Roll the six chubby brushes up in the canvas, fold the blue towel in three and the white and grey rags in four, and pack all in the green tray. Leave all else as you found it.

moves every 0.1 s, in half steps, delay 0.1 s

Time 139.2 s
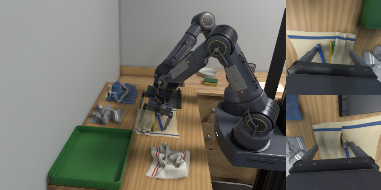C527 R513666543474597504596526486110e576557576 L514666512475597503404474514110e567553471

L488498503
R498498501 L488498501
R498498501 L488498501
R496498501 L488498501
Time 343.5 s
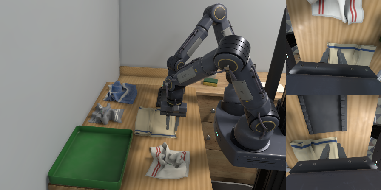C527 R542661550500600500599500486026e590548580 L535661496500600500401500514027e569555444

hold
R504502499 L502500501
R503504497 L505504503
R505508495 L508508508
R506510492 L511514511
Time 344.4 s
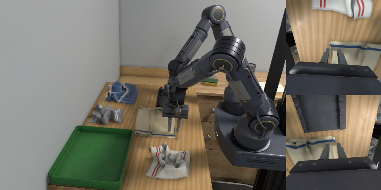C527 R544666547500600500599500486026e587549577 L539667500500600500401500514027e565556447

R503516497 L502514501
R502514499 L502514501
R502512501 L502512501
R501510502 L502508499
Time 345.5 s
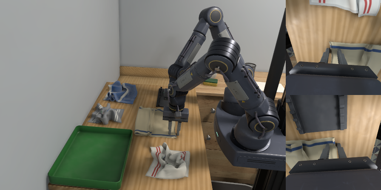C527 R544670547500600500599500486026e584551576 L539670500499600500401499514027e563558449

hold
hold
hold
R504502499499500498497 L502502499499500498497
hold
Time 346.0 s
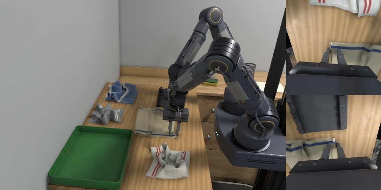C527 R544670547499600500599501486020e584551576 L539670500499600500401499514021e563558449

R504502501500500500497 L504502499499500498497
hold
R504502501502500499497 L504502499500500500497
R502502499
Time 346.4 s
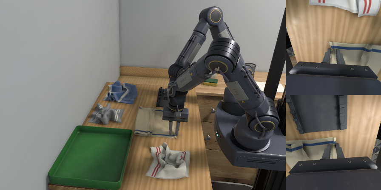C527 R544670547499600500599501485014e584551576 L539670500500600500401500514015e563558449

R502502499499500498497 L502502499500500500497
hold
R504502501500498500497 L504502499499500498497
hold
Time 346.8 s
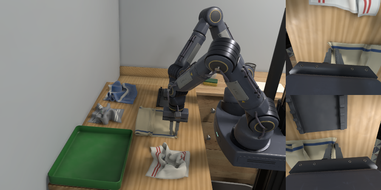C527 R543670547500600500599500485007e584551576 L538670500499600500401499514009e563558449

R504502501500500500497 L504502499500500500497
L502502499500500500500
L502502499500500500497
hold
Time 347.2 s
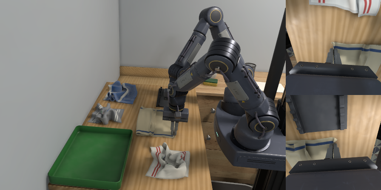C527 R544670547499600500599501486002e584551576 L539670500500600500401500514002e563558448

hold
L502502499499500498507
hold
hold
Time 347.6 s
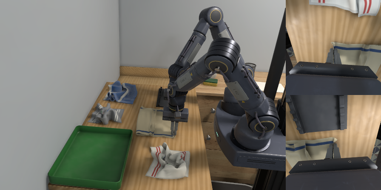C527 R544670547499600500599501486002e584551576 L539670500500600500401500514002e563558448

hold
hold
hold
R502502499499500498497 L502502499500500500492
hold
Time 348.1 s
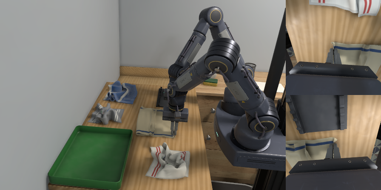C527 R544670547500600500599500486002e584551576 L539670500500600500401500514003e563558448

hold
hold
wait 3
R504502501 L504500499
R506500500 L504498499
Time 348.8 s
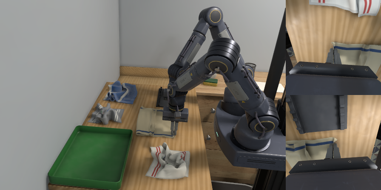C527 R544670547500600500599500486002e584551576 L539670500500600500401500514002e563558448

R510496499 L506494500
R512492499 L508490500
R514488498 L512488499
R516488498 L514488498
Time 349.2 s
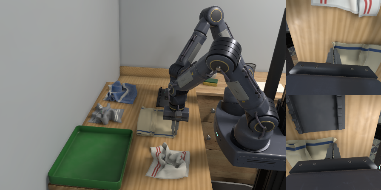C527 R545669547500600500599500486002e585550576 L540669500500600500401500514002e564557448

R518490497 L516490498
R520492499 L518492499
R520492499 L520492499
R520492499 L520492499
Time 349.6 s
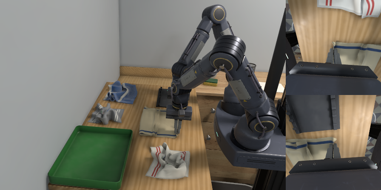C527 R549668546500600500599500486002e588549577 L543667499500600500401500514002e567556447

R518490497 L518490497
R514488498 L514488498
R508484498 L508484500
R502482499 L502482501
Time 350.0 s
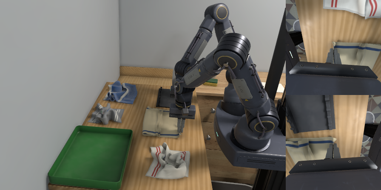C527 R552665546500600500599500486002e591547577 L546665499500600500401500514002e569554447

R498480501 L498480501
R498480501 L498480501
R496480501 L498480501
R496482501 L496482501
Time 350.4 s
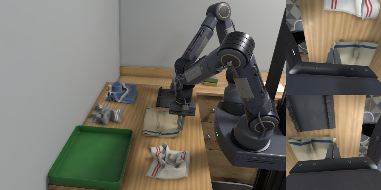C527 R551661546500600500599500486002e594546579 L545661499500600500401500514002e572552445

R494482502 L494482500
R494482502 L494482500
R494482502 L494482502
R494482502 L494482502
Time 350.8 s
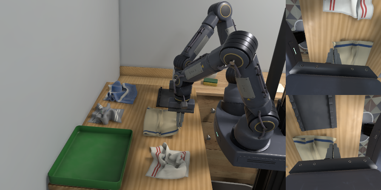C527 R550658546500600500599500486002e595545580 L544658499500600500401500514002e574552445

R494482502 L492482502
R492482500 L492484500
R492484500 L492484500499500498500
R492484500501500498500 L492484502
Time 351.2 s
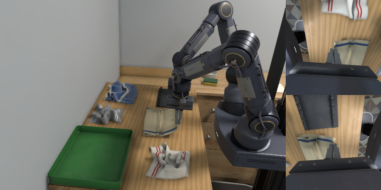C527 R548654546500600500599500486002e597545581 L542654499500600500401500514002e575551444

R490484503501500496500 L490484503499500496500
R490484503499500496500 L490484503
R490484503499500496500 L490484501499500496500
R492486500 L492486500
